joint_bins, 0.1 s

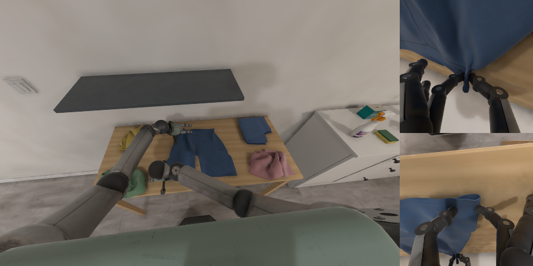R joints 19 -5 -60 83 -20 -89 -10, 423 138 25, 27 -1 -96, 1 100 -1, 32, tips 0 -26 145, 23 102 129, 0 24 147, -23 102 129. L joints 34 9 -26 58 -37 -41 -28, 719 68 40, 48 -34 -81, 7 93 -35, 0, tips 0 11 145, 23 -78 145, 0 -6 148, -23 -79 145. Torso joints 829. Base. Head -6 52. Camera 130 -7 768, 61 -7 -79, -10 -99 0

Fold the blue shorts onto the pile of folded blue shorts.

128 128 127 126 128 130 128 66 128 128 128 128 128 128 128 128 128 128 128 128 128 128 128 128 128 128 128 0 128 128 128 128 128 128 128 128 128 128 128 128 128 128 128 128 128 128
